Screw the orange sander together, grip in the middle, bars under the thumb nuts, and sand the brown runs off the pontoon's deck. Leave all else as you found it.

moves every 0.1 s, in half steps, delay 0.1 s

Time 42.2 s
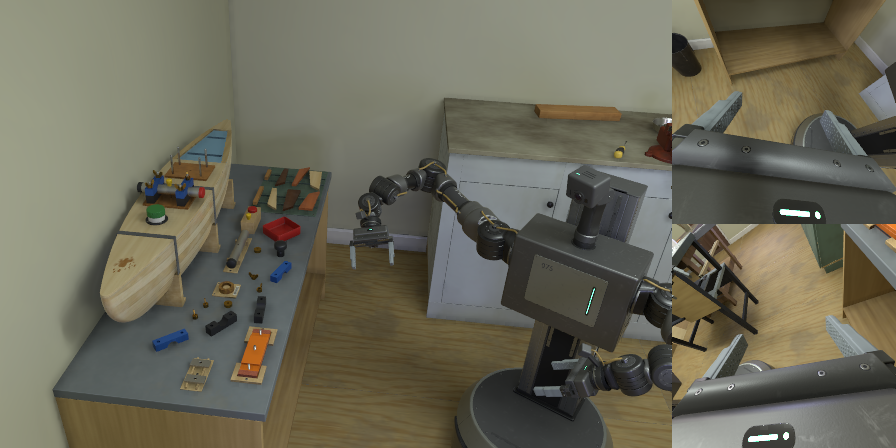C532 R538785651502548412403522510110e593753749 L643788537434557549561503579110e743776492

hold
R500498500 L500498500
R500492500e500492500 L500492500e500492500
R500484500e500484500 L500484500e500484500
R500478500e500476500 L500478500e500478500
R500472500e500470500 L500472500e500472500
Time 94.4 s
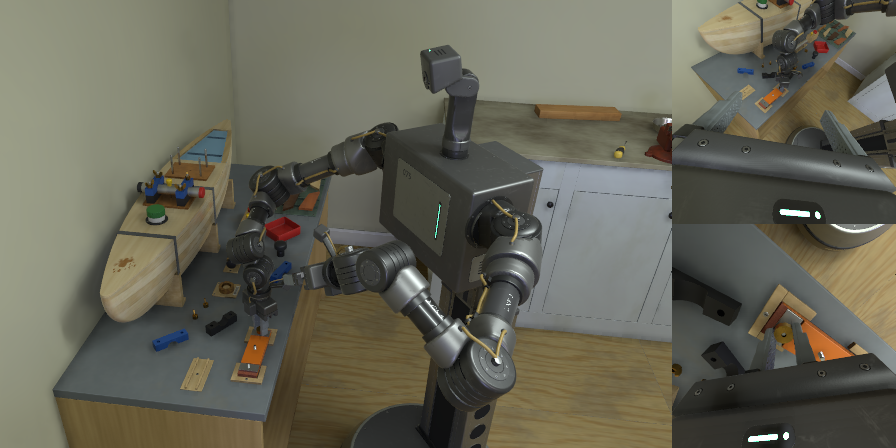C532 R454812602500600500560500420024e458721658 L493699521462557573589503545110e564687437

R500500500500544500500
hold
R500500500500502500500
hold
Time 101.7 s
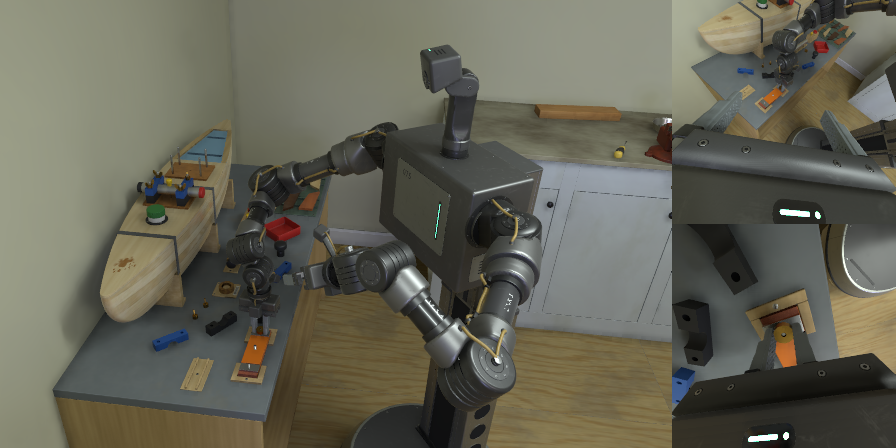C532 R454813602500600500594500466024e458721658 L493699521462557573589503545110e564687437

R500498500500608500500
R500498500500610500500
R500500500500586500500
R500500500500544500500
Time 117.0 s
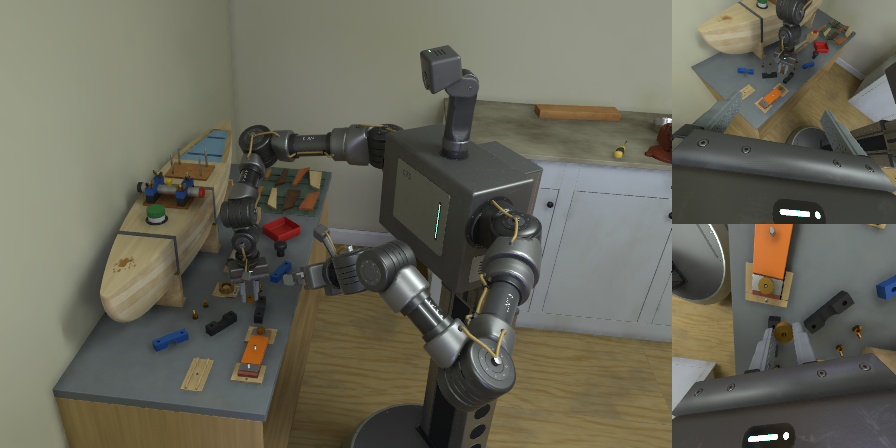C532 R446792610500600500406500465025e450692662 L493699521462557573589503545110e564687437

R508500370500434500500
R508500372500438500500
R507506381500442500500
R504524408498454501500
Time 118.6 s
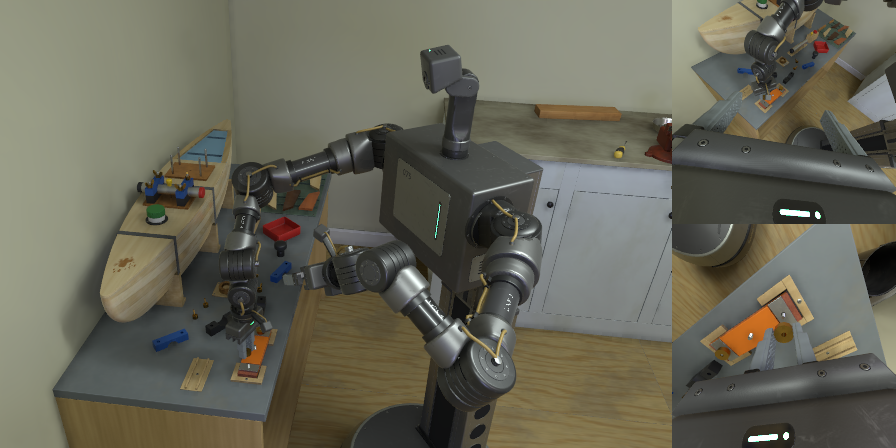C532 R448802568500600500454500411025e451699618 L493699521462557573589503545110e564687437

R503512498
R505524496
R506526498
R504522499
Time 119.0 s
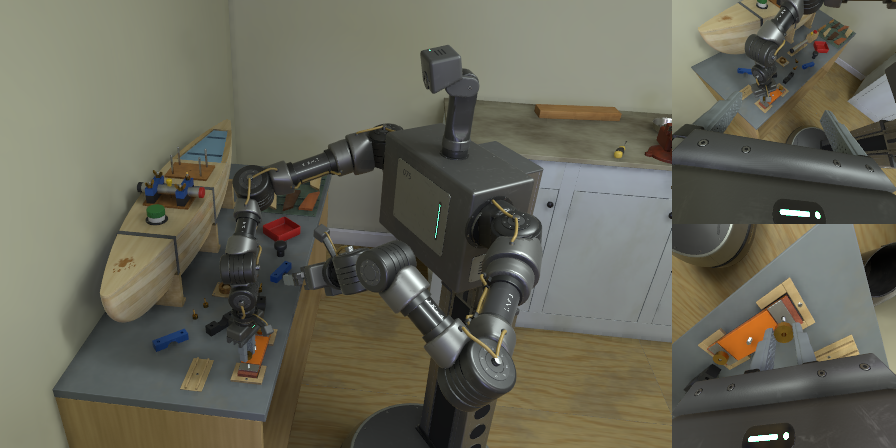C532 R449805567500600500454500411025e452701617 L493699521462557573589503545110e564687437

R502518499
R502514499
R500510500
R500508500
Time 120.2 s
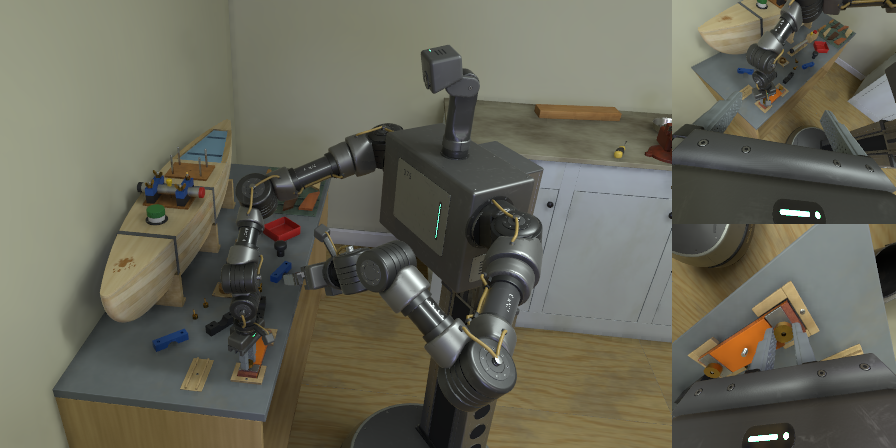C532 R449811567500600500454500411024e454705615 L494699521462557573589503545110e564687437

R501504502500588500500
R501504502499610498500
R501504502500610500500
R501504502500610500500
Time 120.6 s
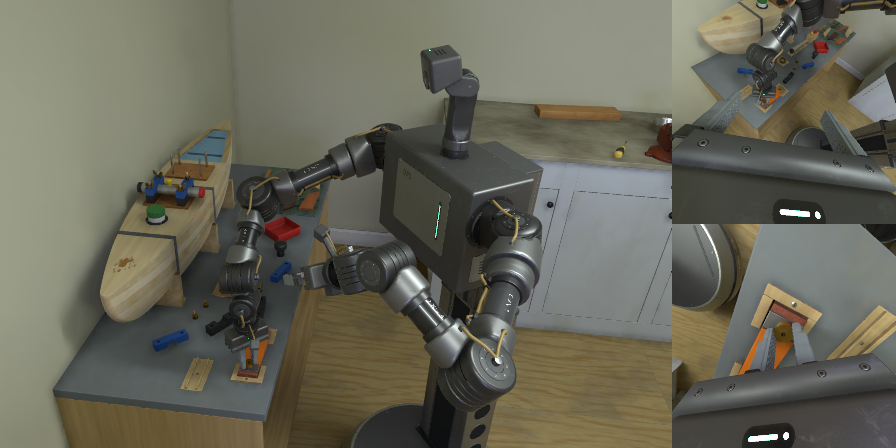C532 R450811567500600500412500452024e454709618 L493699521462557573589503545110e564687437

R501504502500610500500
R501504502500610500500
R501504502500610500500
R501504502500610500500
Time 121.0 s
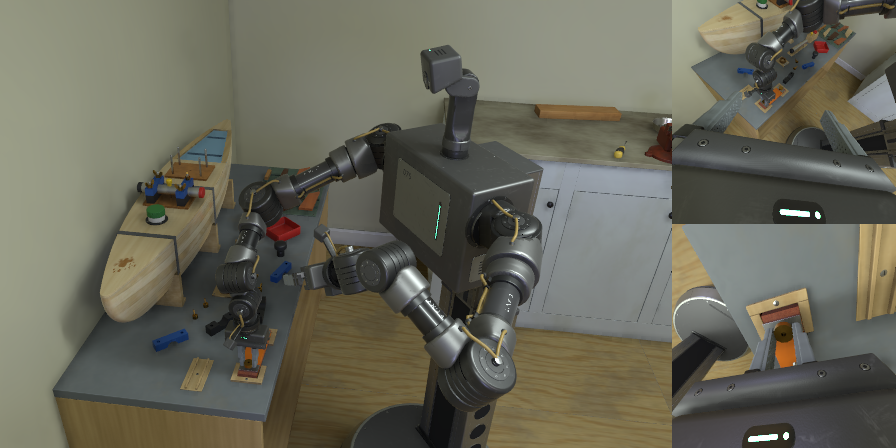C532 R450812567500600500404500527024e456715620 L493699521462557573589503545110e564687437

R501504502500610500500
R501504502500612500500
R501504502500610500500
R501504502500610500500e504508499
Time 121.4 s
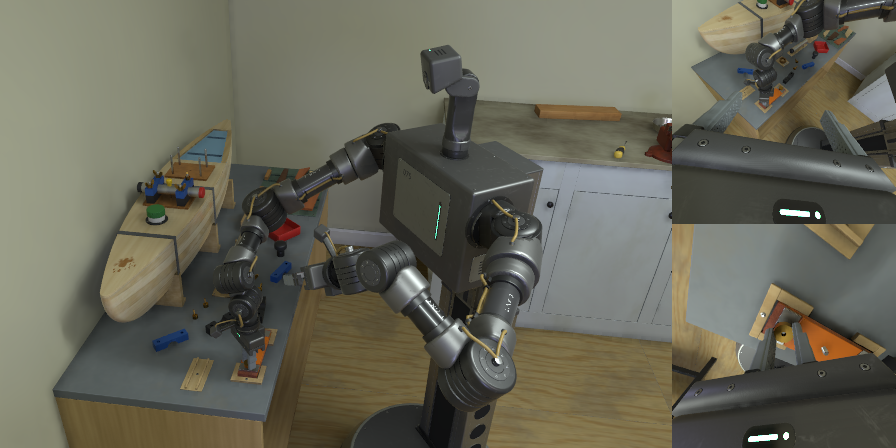C532 R450812567500600500451500587024e458720622 L493699521462557573589503545110e564687437

R500504500500612500500e499498496
R500504500500612500500
R500504500500610500500e502504499
R500504500500610500500
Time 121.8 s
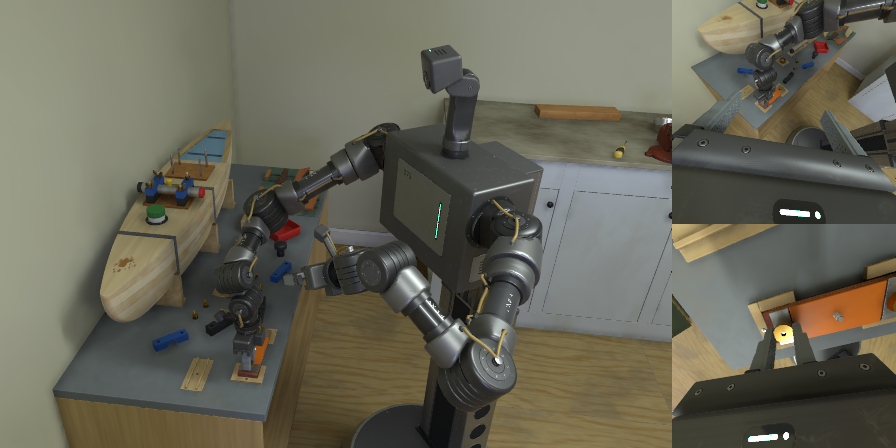C532 R450812567500600500528500596024e459721622 L494699521462557573589503545110e564687437

R501504502500610500500e499498498
R501504502500610500500e499498498
R501504502502610499500e500498497
R501504502500610500500e503506500
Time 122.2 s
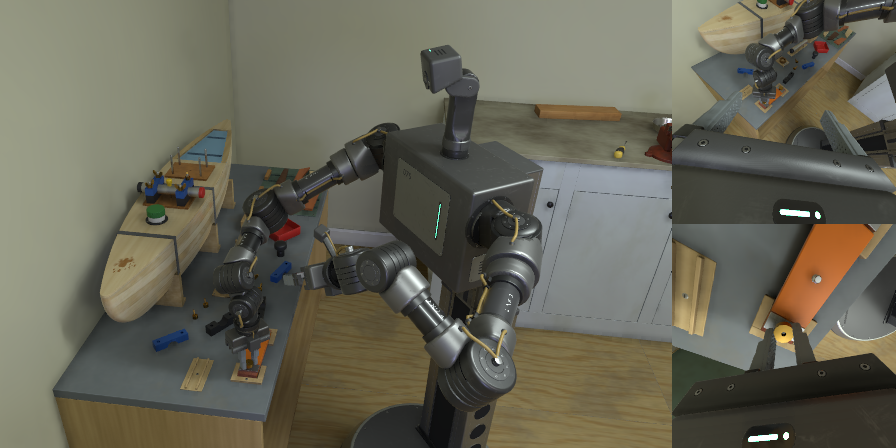C532 R450812566500600500587500549024e458721622 L493699521462557573589503545110e564687437

R501504502500610500500e502504499
R501504502499612498500e499500498
R501504502499610498500
R501504502500610500500e503504500
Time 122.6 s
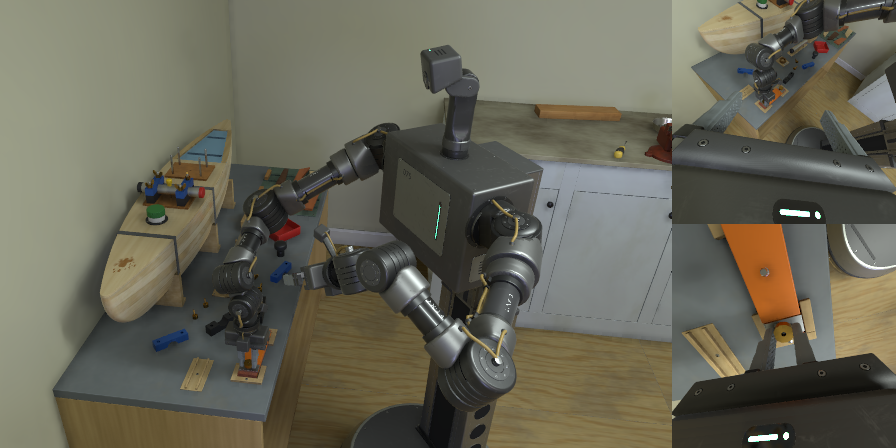C532 R450812566500600500596500473024e458721622 L493699521462557573589503545110e564687437

R501504502500610500500e502504499
R501504502499612498500e499498498
R501504502499604498500
R501504502500568500500
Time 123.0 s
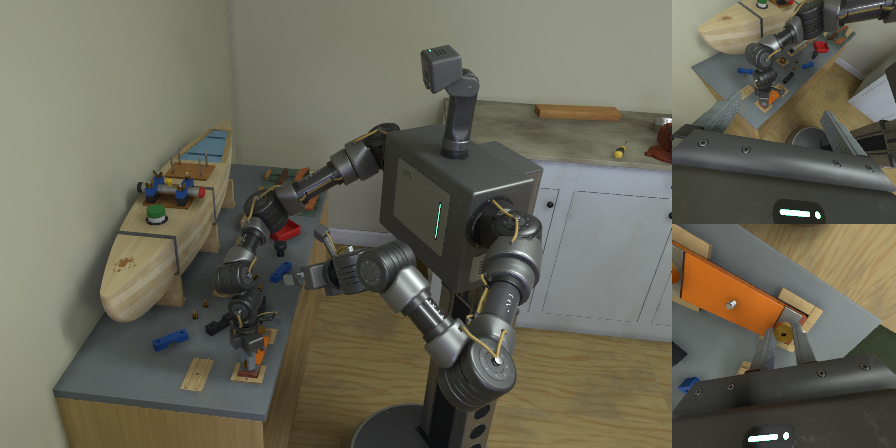C532 R449812567500600500549500413024e459721622 L493699521462557573589503545110e564687437

hold
hold
hold
R501504502499500498510
hold
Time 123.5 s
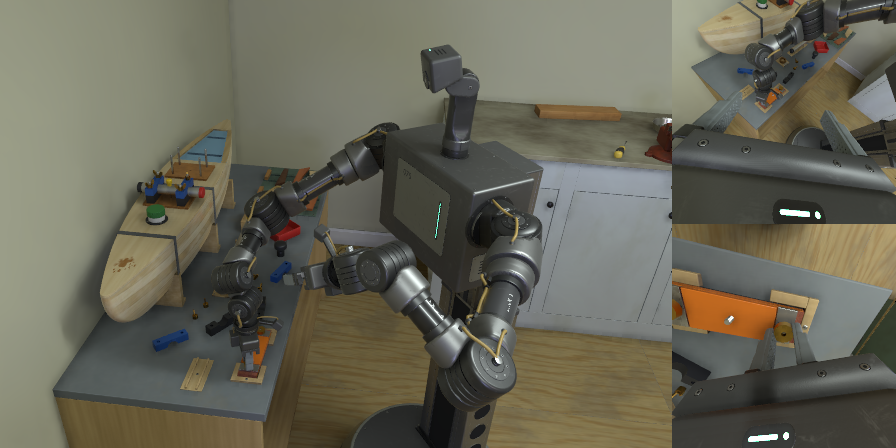C532 R449812567500600500531500405024e459722622 L493699521462557573589503545110e564687437

hold
hold
hold
hold
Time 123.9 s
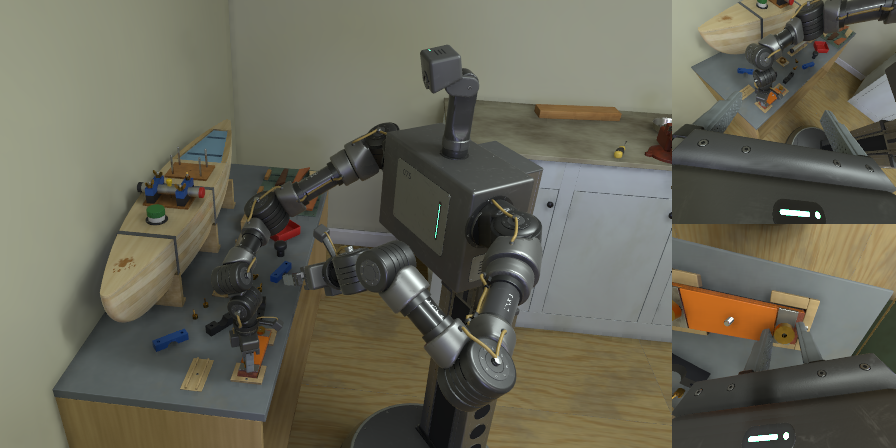C532 R450812567500600500531500405034e459723622 L493699521462557573589503545110e564687437

R502500499500478500500
R502500499500436500500
R500498497500404500500e488474491
R499498498500392500500
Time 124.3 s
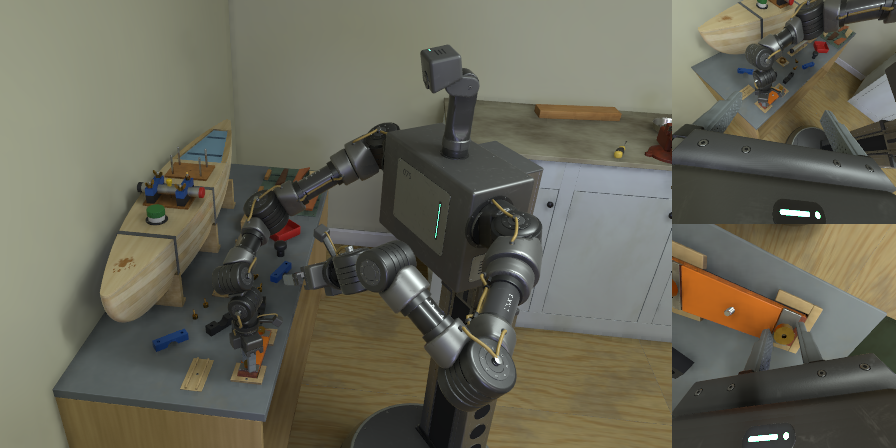C532 R450812567500600500557500418034e459722622 L493699521462557573589503545110e564687437

R500500500500390500500
R503500500500390500500
R503498500500392500500
R501498502500392500500e488470491
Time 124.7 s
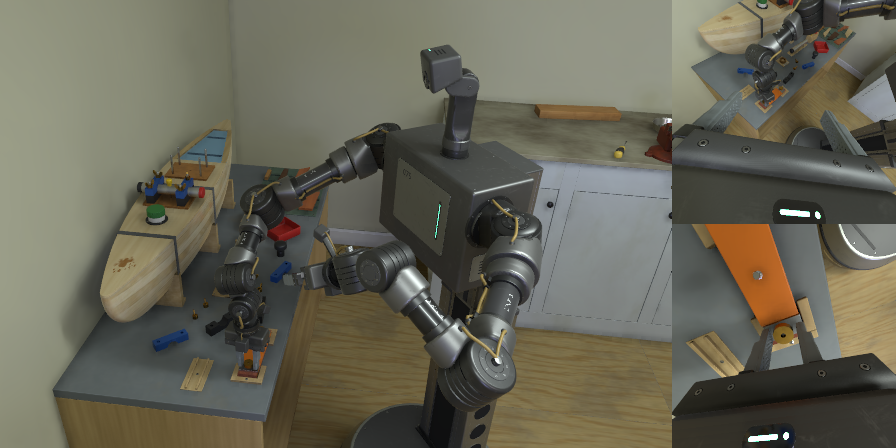C532 R450812566500600500598500483034e457716620 L493699521462557573589503545110e564687437

R501500502500392500500
R500500500500390500500
R500498500500392500500
R500498500500392500500e493468488
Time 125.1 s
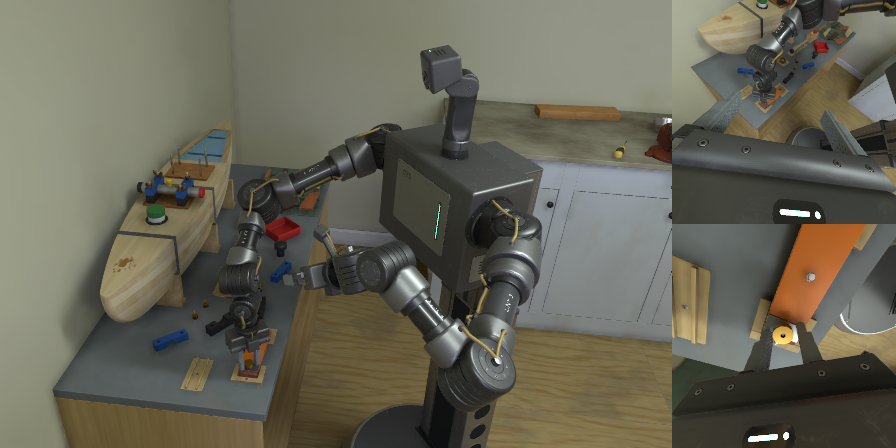C532 R450812567500600501582500557034e455711618 L493699521462557573589503545110e564687437

R501500502500392500500
R501498502500392500500
R501498502500390500500
R501500502499392498500
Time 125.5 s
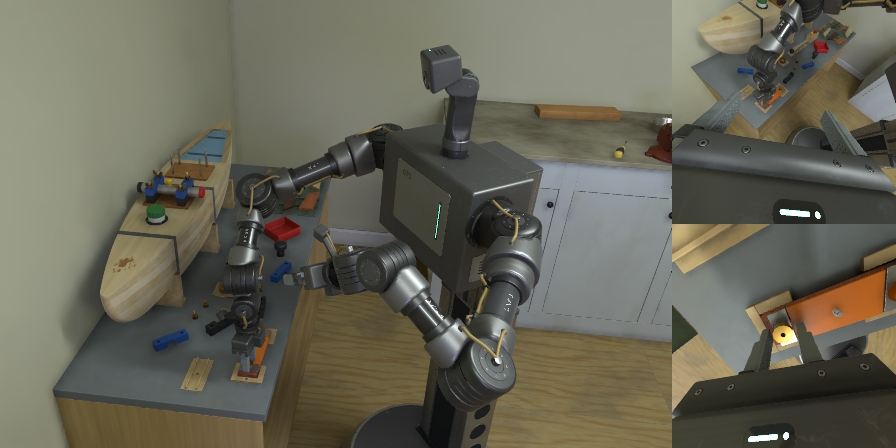C532 R450812567500600500518500598034e454705615 L493699521462557573589503545110e564687437

R498500501499390498500
R498500501500390500500e499488496
R498498501498392501500e498498501
R500500503500392500500e500502503
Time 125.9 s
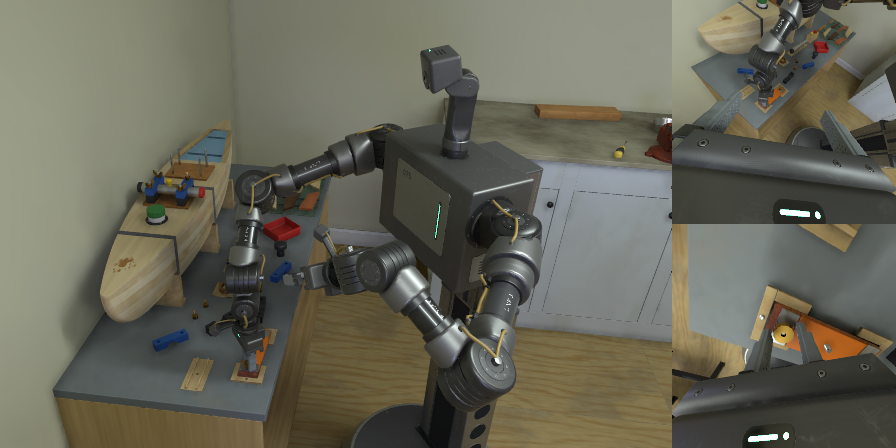C532 R450812567500600500443500582034e453701612 L493699521462557573589503545110e564687437

R498500501500392500500e500502500
R500500500500392500500e500498500
R500498500500392500500e500498500
R500498500500390500500e500500500
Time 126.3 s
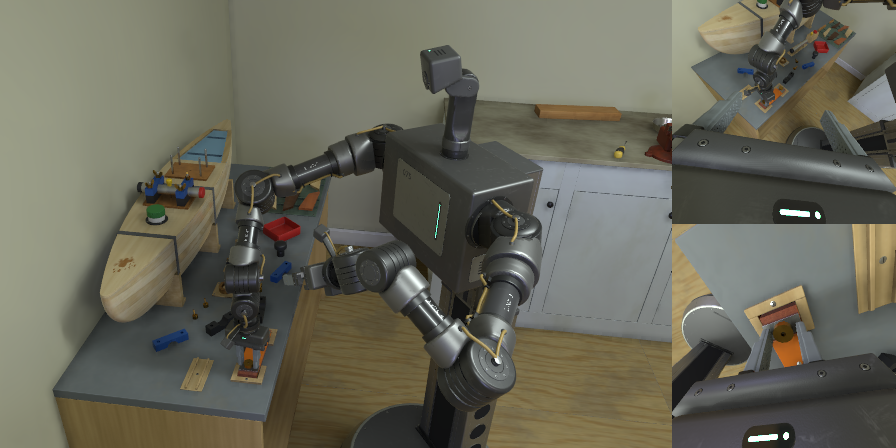C532 R450812567500600500402500518034e453701612 L493699521462557573589503545110e564687437

R500500500500390500500e500502500
R499500498500392500500e500500500
R499500498500392500500e500500497
R500500500499392498500
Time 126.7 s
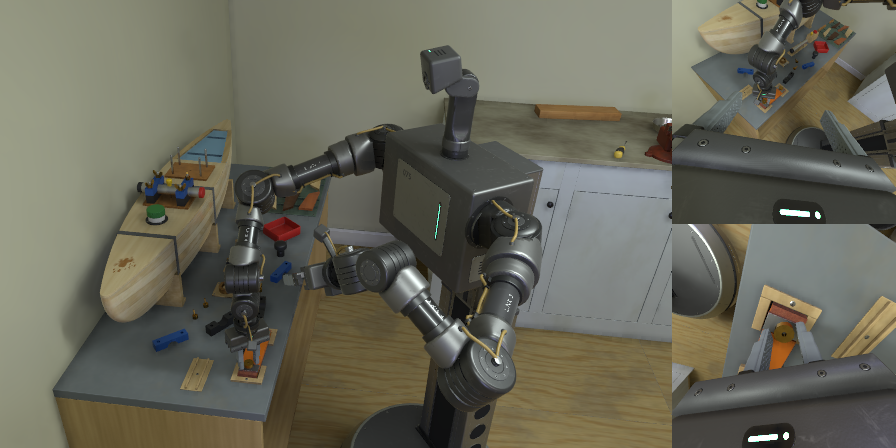C532 R450812567500600500418500443034e453701612 L493699521462557573589503545110e564688437

R500500500499414498500
R500498500500456500500
hold
R500500500500498500500
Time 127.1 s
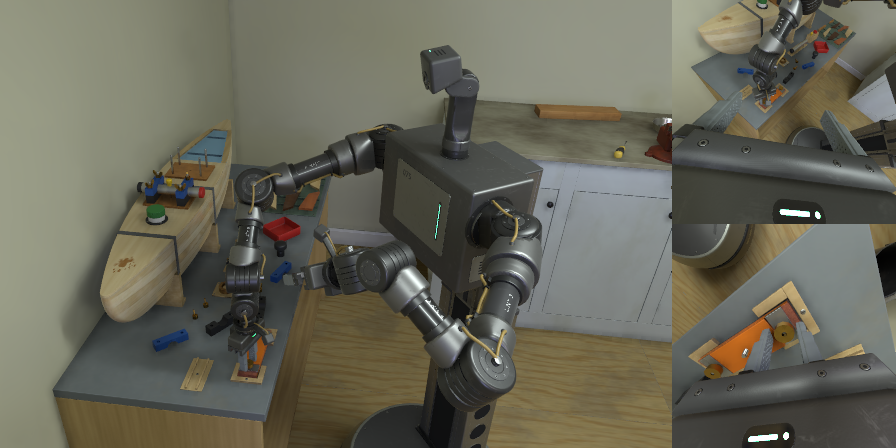C532 R450812567500600500454500411034e453699611 L493699521462557573589503545110e564687437

R500500500500500500480
hold
hold
hold
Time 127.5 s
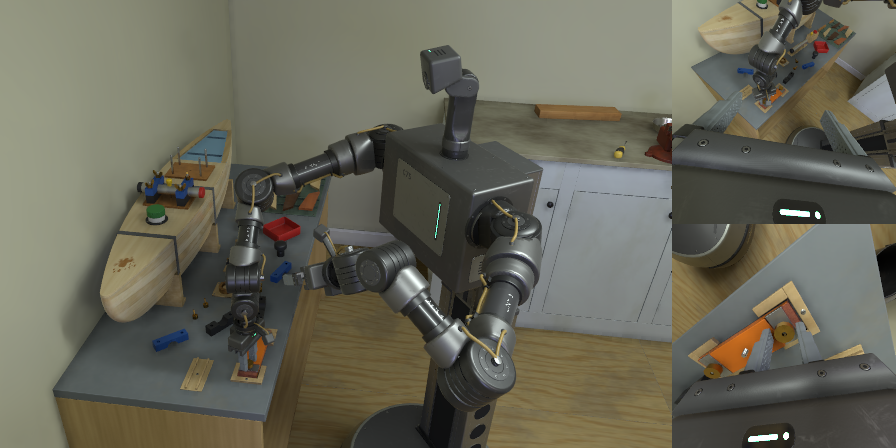C532 R450812567500600500454500411026e453699610 L493699521462557573589503545110e564687437

hold
hold
R500500500500524500500
R501500502500566500500
R501500502500596500500
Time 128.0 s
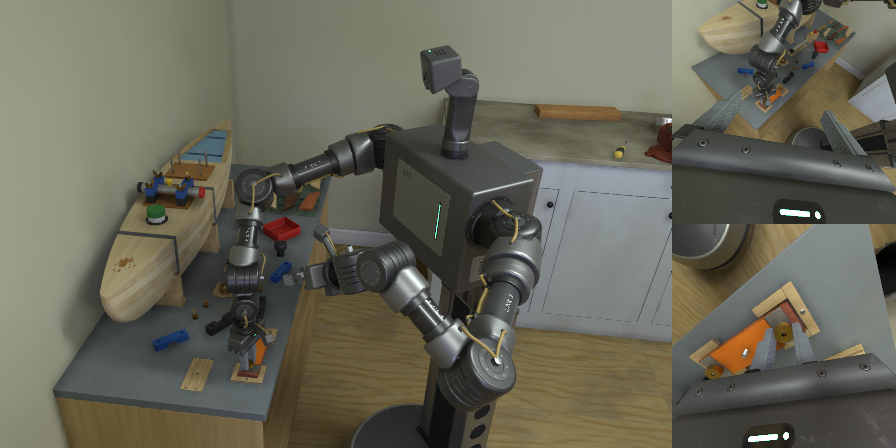C532 R450812567500600500449500414024e453699611 L493699521462557573589503545110e564687437

R501500502500606500500
R500500503500608500500
R498500501500610500500
R501500502500610500500
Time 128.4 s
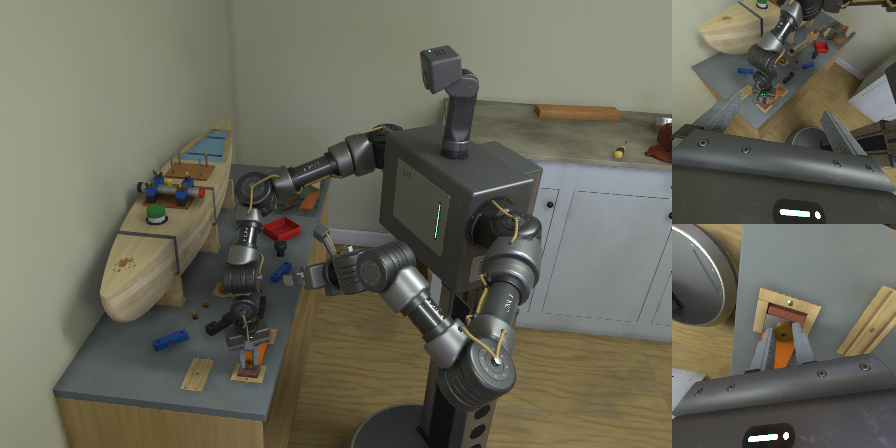C532 R450812567500600500405500470024e453705615 L493699521462557573589503545110e564687437

R501500502500610500500
R501500502500608500500
R501500502500608500500
R501500502500608500500
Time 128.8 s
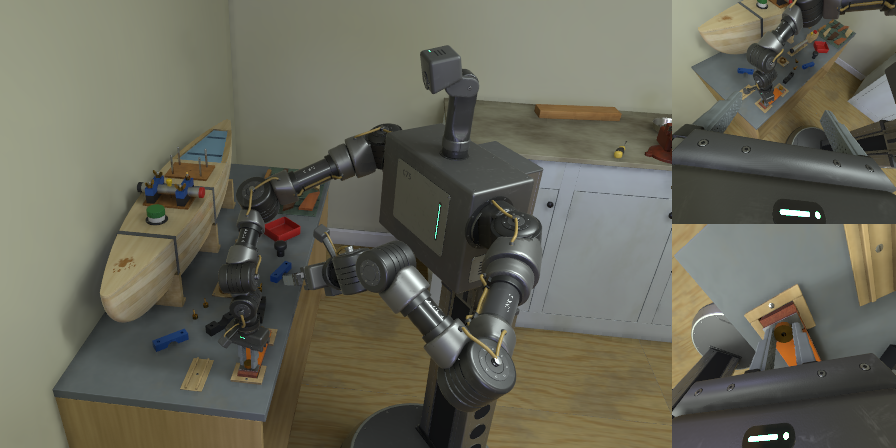C532 R450812567500600500412500547024e454711619 L493699521462557573589503545110e564687437

R501500502500608500500
R501500502502608499500
R501500502502608499500
R500500500500610500500
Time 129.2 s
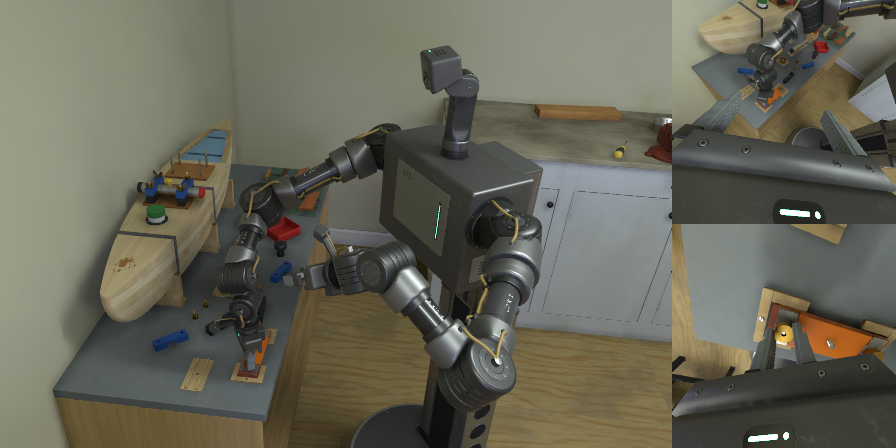C532 R450812567500600500470500595024e456716621 L493699521462557573589503545110e564687437

R500500500500608500500
R501500502500608500500e506510501
R501500502500608500500
R500500500502608499500e500500497
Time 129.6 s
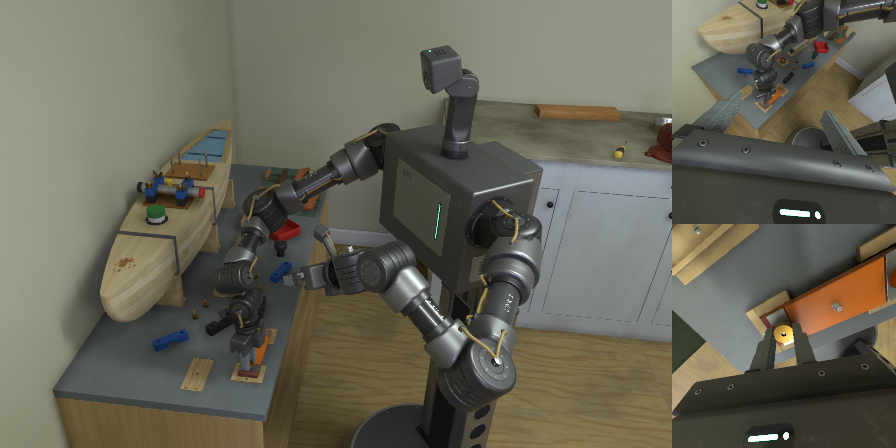C532 R450812567500600500546500589024e458720622 L493699521462557573589503545110e564687437

R500500500502610499500e500500497
R498500501500608500500e497496500
R500500500500608500500
R501500502500608500500e500500500
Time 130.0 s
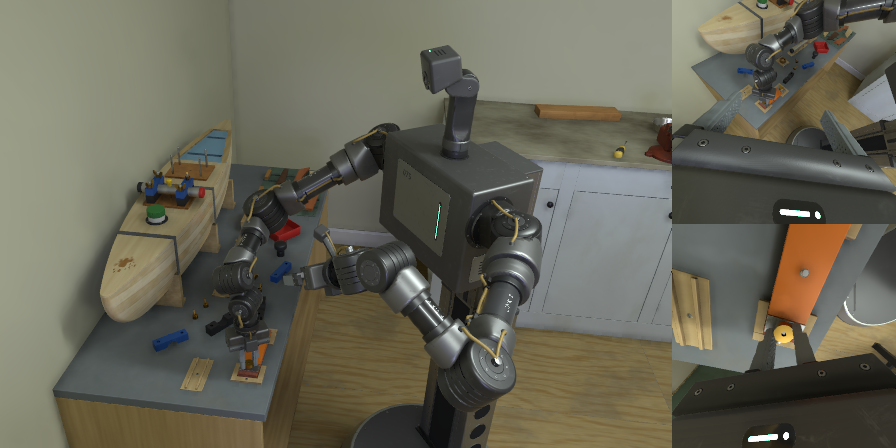C532 R450812566500600500595500530024e458721622 L493699521462557573589503545110e564687437

R501500502500608500500e499496498
R498500501500610500500e499496498
R498500501500610500500e499498498
R498500501500608500500
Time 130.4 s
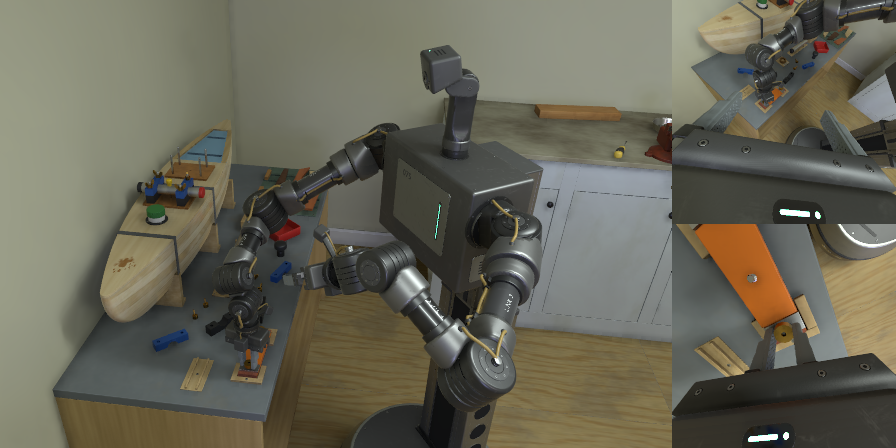C532 R450812566500600500588500453024e458721622 L493699521462557573589503545110e564687437

R498500501500610500500e506512505
R501500502500586500500
R501500502500542500500
R501500502500512500500
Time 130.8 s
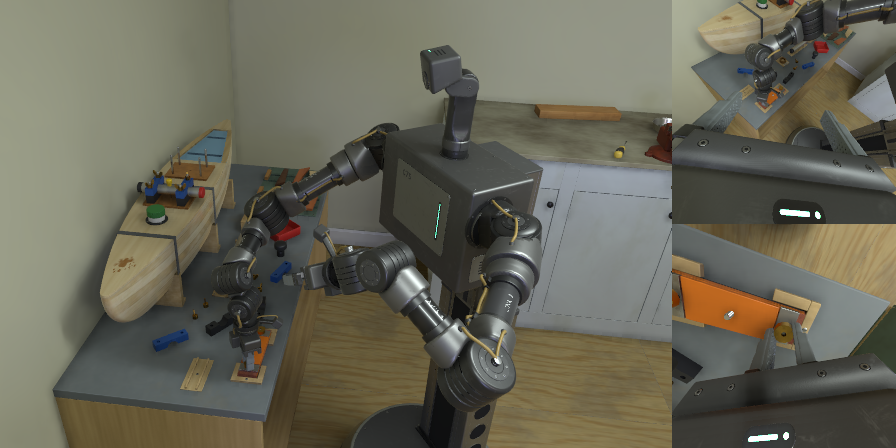C532 R449812567500600500535500406024e459723622 L493699521462557573589503545110e564687437

hold
hold
R500500500500500500510
hold
hold
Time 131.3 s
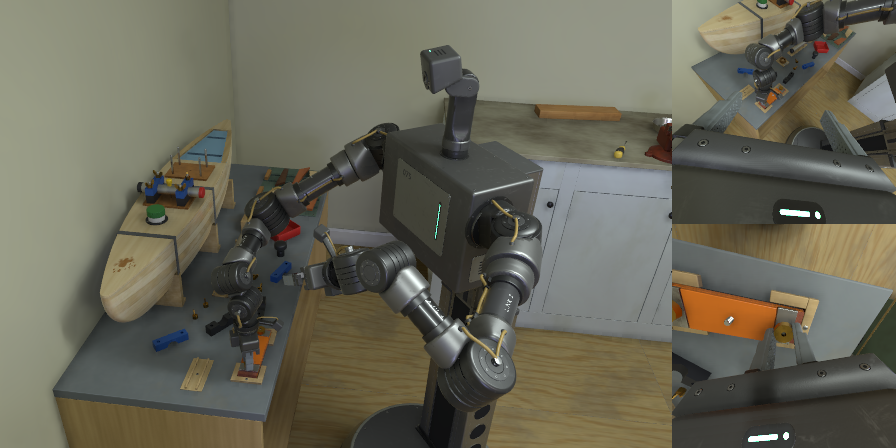C532 R450812567500600500530500405024e460723622 L493699521462557573589503545110e564687437

hold
R500498500500476500500
R502498499500434500500
R502500499500402500500
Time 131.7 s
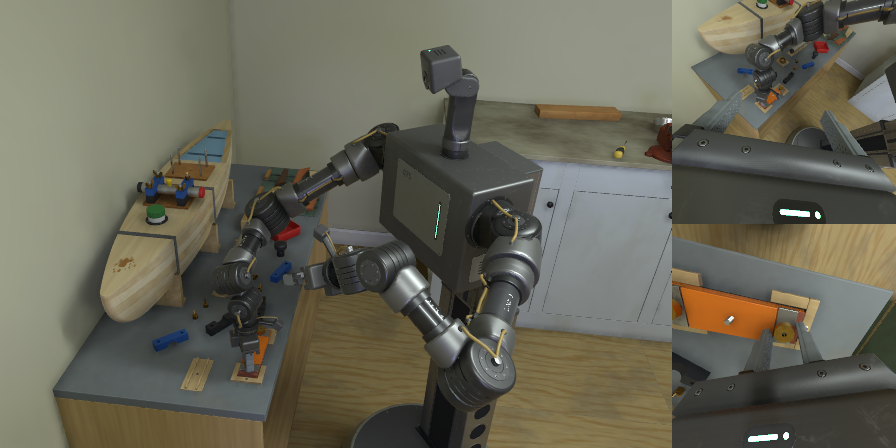C532 R450812567500600500535500407034e459723622 L493699521462557573589503545110e564687437

R502500499500392500500
R502498499499390498500e487472492
R501498502499392498500
R500500500500394500500
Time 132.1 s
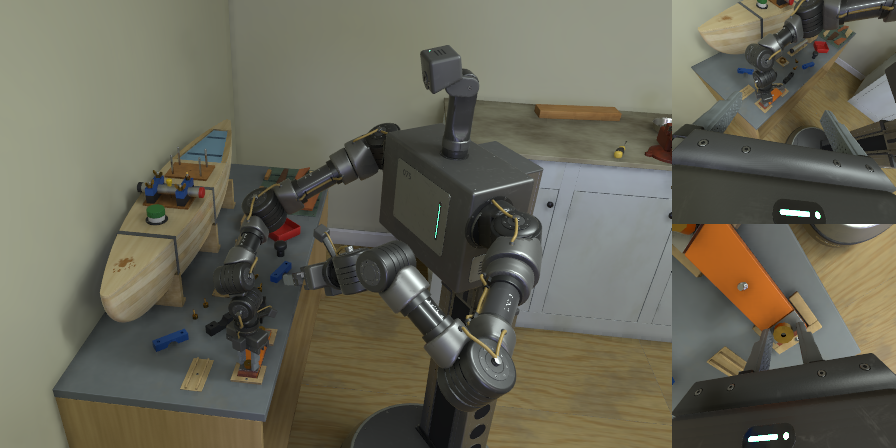C532 R450812567500600500589500455034e457719621 L493699521462557573589503545110e564687437

R500500500500390500500
R503500500500390500500
R501498502500392500500e490470490
R501500502500392500500
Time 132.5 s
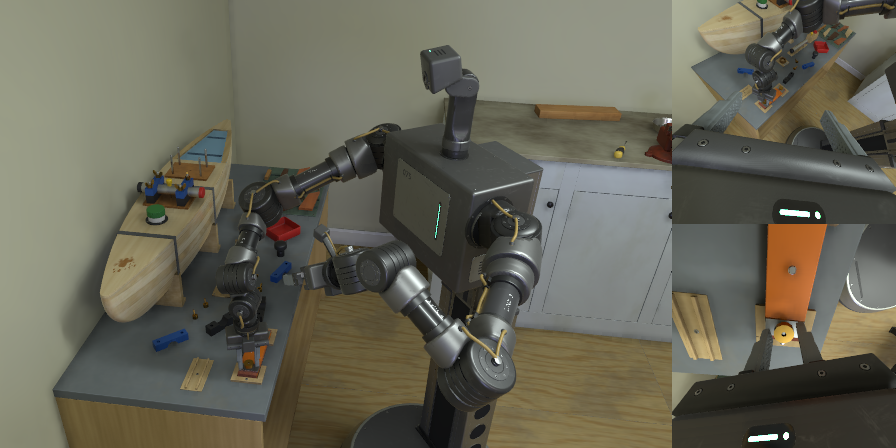C532 R450812567500600500595500531034e456714619 L493699521462557573589503545110e564687437

R498498501500392500500
R500500500500392500500
R501500502500392500500e495472486
R501500502499392498500
